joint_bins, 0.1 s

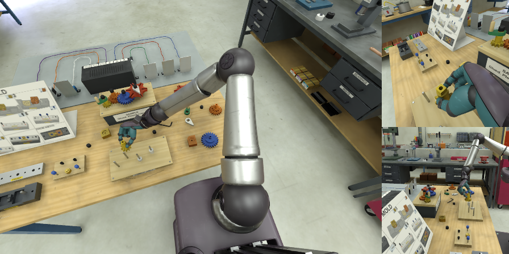R joints 9 66 46 101 50 19 -70, 408 377 141, -54 46 -71, 65 76 0, 9, tips 16 30 124, 16 63 125, 6 44 63, -10 43 56, -22 42 51. Torso joints 765. Base. Camera 11 143 836, 53 -9 -85, -17 -99 0

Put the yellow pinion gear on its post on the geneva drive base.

116 128 123 120 122 138 133 0 128 128 128 128 128 128 128 128 128 128 128 128 128 128 128 128 128 128 128
